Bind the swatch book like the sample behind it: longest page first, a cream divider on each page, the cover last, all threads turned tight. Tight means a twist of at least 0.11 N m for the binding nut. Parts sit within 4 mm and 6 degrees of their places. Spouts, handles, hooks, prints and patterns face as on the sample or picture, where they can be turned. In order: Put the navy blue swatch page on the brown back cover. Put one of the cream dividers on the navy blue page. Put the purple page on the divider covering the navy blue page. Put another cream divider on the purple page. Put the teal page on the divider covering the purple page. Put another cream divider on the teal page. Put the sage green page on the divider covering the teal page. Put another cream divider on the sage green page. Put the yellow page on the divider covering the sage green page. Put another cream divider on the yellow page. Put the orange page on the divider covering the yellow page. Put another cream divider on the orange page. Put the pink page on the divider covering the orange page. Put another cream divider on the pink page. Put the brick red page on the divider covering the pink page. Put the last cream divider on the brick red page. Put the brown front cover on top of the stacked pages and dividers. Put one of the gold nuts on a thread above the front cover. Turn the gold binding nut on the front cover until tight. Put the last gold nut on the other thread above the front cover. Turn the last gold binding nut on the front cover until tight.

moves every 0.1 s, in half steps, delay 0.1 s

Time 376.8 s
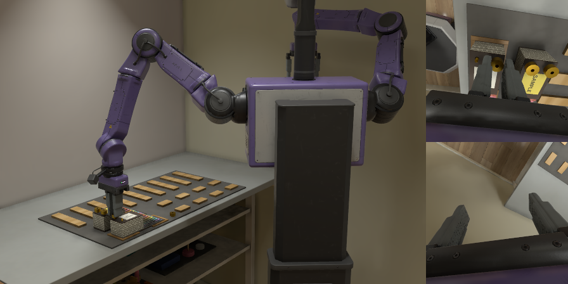C514 R586558733500600501400500500094e647512676 L423652628500600500425500566020e452521649

hold
hold
L500500500500480500500
L500500500500440500500
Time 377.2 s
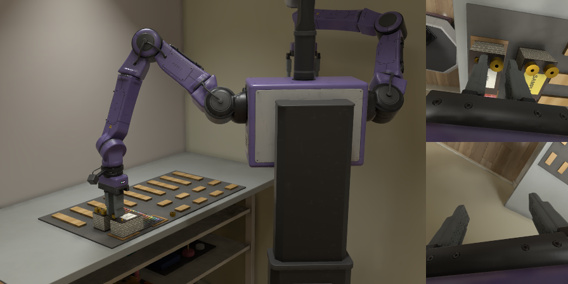C514 R586558733500600501400500500094e647512676 L423652628500600500425500566026e452521649

L500500500500398500500
L500500500500372500500
L500500500500360500500e505516540
L500500500500356500500
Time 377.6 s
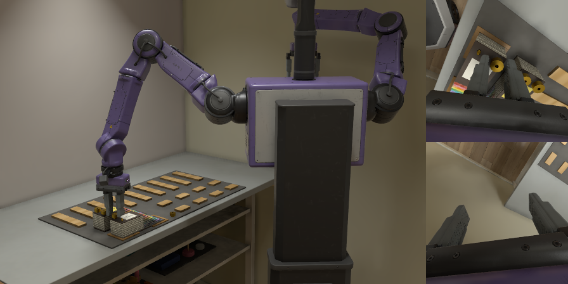C514 R586558733500600501400500500094e647512676 L422652628500600500402500520027e452522652

L499500498500354500500
L500500500500354500500
L500500500500354500500e505514531
L500500500500354500500
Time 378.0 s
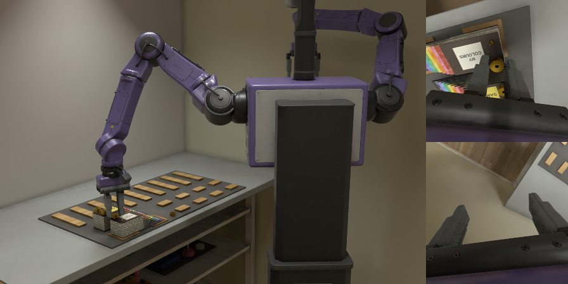C514 R586558733500600501400500500094e647512676 L422652628500600500416500445027e453525658

L502500499500354500500
L502500499500354500500
L502500499500354500500e503514521
L500500500501354502500
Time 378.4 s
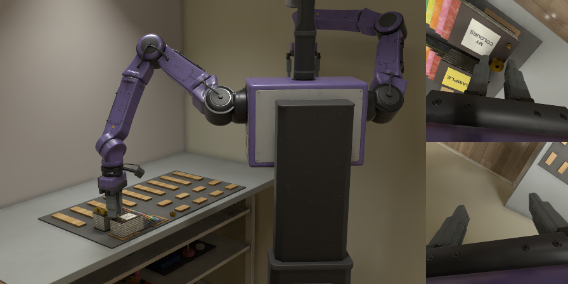C514 R586558733500600501400500500094e647512676 L422652628500600500470500405027e454527661

L500498500501354502500
L500498500500356500500
L500498500500356500500e503510516
L500500500500354500500
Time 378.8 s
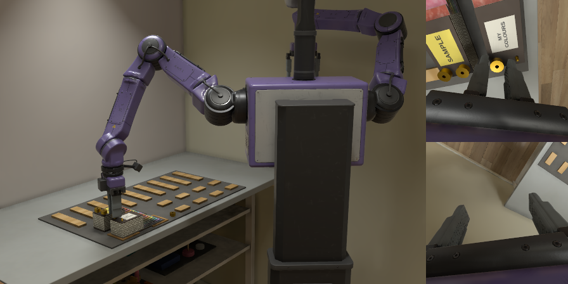C514 R586558733500600501400500500094e647512676 L423652628500600500554500416027e455528664

L500500500500354500500
L500500500500354500500
L500500500500354500500e502508510
L500500500501354502500
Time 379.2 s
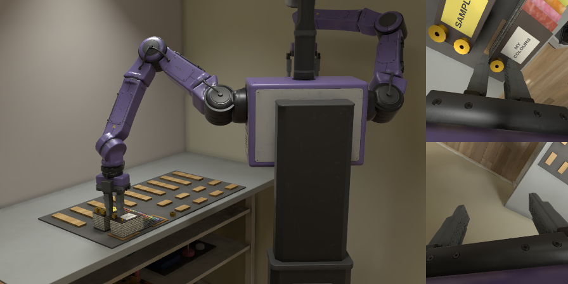C514 R586558733500600501400500500094e647512676 L422652628500600500598500479027e455529666

L500500500501354502500
L502500499500354500500
L500500500500354500500e502506508
L500500500500354500500
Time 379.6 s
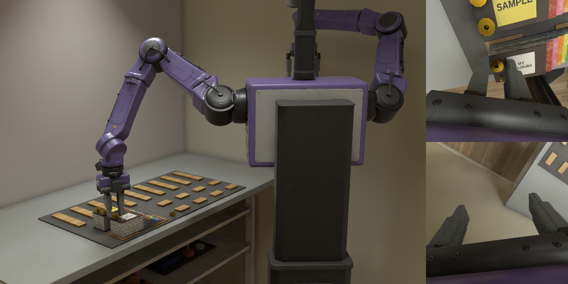C514 R586558733500600501400500500094e647512676 L423652628500600500584500554027e455530667

L500500500500354500500
L500500500500354500500e503504505
L500500500500374500500
L500500500500416500500
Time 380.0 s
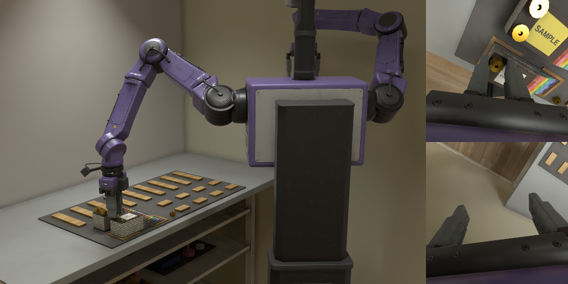C514 R586558733500600501400500500094e647512676 L422652628500600500521500598027e455531668

L500498500500456500500
hold
L502500499500494500483
L502500499
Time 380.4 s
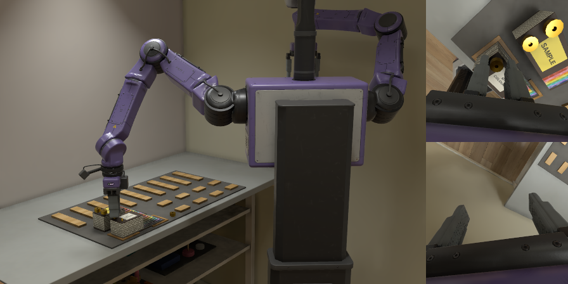C514 R586558733500600501400500500094e647512676 L422652628500600500493500600025e456531668

L502500499500500500500
hold
L500502500500520500500
L500502500500562500500e498502501
L500504500500602500500
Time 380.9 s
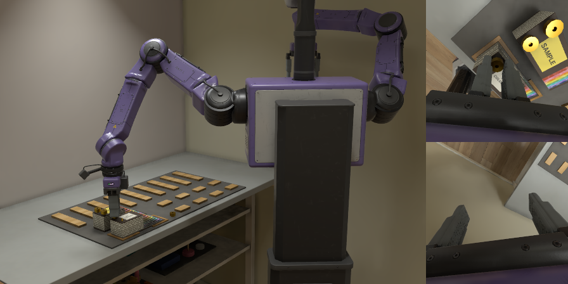C514 R586558733500600501400500500094e647512676 L422652628500600500495500600019e456531668

L500504500500630500500
L500506500500640500500e496500497
L500506500500644500500
L500506500500646500500
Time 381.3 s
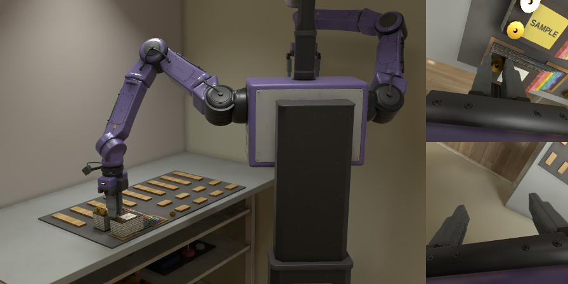C514 R586558733500600501400500500094e647512676 L422652628500600500551500586019e455531668

L500506500500646500500
L500506500500646500500e497500495
L500506500500646500500
L500506500500646500500
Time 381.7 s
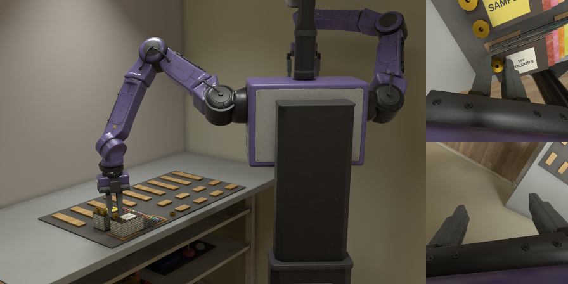C514 R587558733500600501400500500094e647512676 L422652628500600500597500525019e455530667

L500506500500648500500
L500506500500648500500e495500494
L500506500500646500500
L500506500500646500500
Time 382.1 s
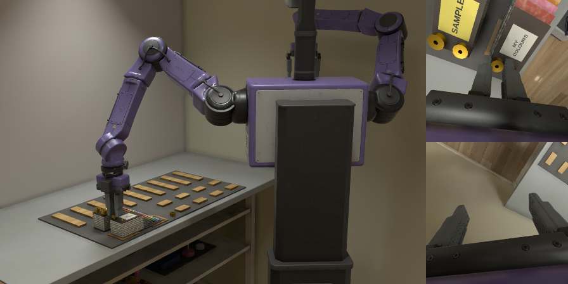C514 R587558733500600501400500500094e647512676 L422652628500600500586500449020e455529665

L500504500500646500500
L500504500500646500500
L500506500500646500500e496494486
L500506500500646500500
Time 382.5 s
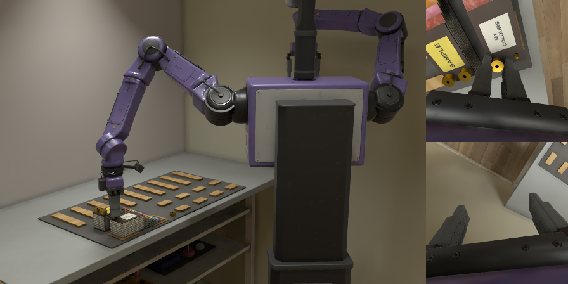C514 R587558733500600501400500500094e647512676 L423652628500600500525500403019e454528664

L500504500500646500500
L500504500500646500500
L500504500500648500500e493492481
L500504500500648500500
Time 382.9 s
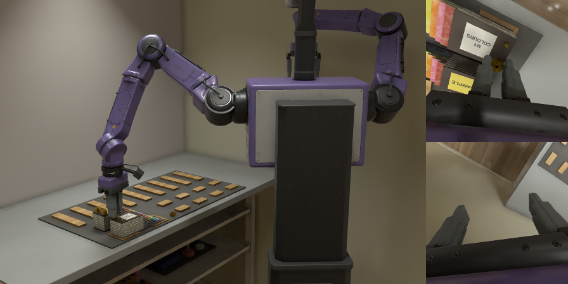C514 R587558733500600501400500500094e647512676 L423652628500600500449500414019e454527661

L500504500500648500500
L500504500500646500500
L500504500500646500500
L500504500500646500500e494490468
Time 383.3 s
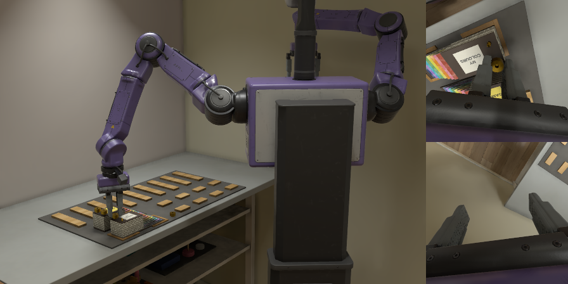C514 R586558733500600501400500500094e647512676 L423652628500600500403500476019e453525658

L500504500500646500500
L500504500500626500500
L500504500500586500500
hold
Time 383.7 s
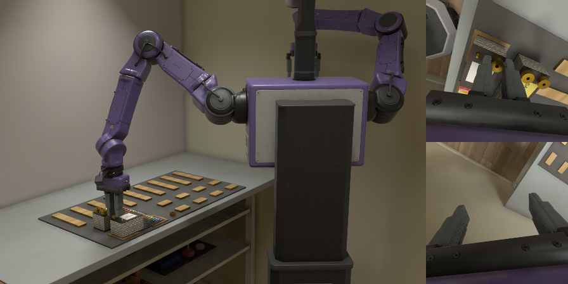C514 R586558733500600501400500500094e647512676 L423652628500600500413500550019e452523653

hold
hold
hold
hold
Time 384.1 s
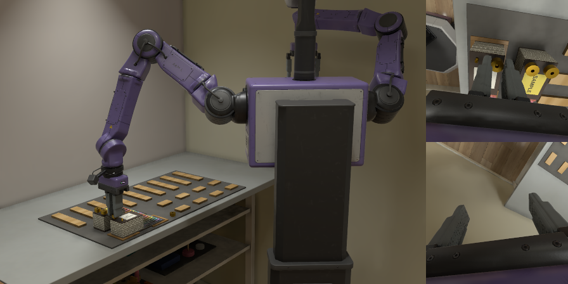C514 R586558733500600501400500500094e647512676 L423652628500600500425500566019e452522651

L500500500
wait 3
L500500500500500500510
L500500500500500500507
hold
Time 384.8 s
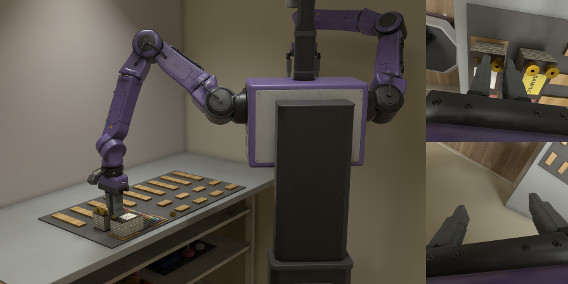C514 R586558733500600501400500500094e647512676 L423652628500600500425500566030e452522651

hold
L500500500500486500500
L500500500500448500500
L500500500500406500500
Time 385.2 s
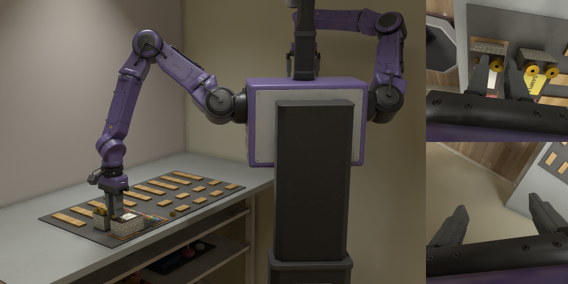C514 R586558733500600501400500500094e647512676 L422652628500600500424500565026e452522651

L500500500500376500500
L500500500500362500500e506516537
L500500500500356500500
L500500500500354500500
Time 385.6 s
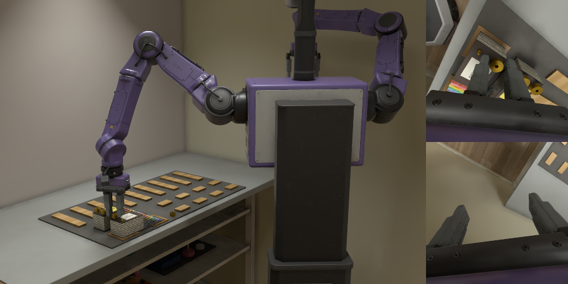C514 R586558733500600501400500500094e647512676 L422652628500600500401500515026e453524655

L500500500500354500500
L502500499500354500500
L502500499500354500500e504514527
L502500499500354500500
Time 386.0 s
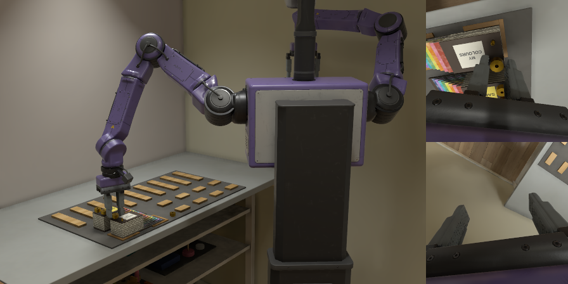C514 R586558733500600501400500500094e647512676 L422652628500600500420500441026e454526660

L500500500500354500500
L500500500500354500500
L500498500500354500500e505508515
L500498500500354500500
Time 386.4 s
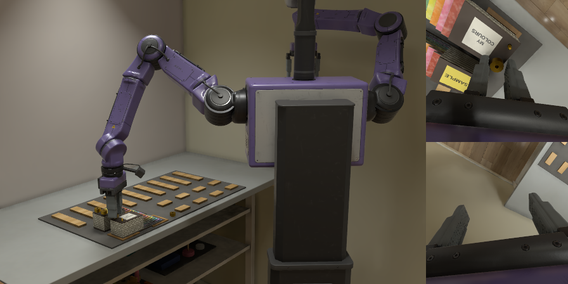C514 R586558733500600501400500500094e647512676 L423652628500600500485500401026e454528663

L500500500500354500500
L500500500500356500500e501510513
L500500500501356502500
L500500500501354502500
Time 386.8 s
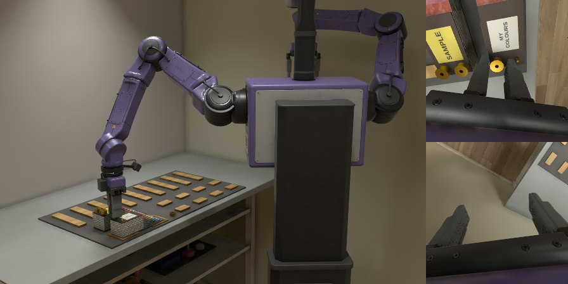C514 R586558733500600501400500500094e647512676 L423652628500600500559500420026e455529665

L500500500500354500500e502506510
L500500500500366500500
L500500500500406500500
hold
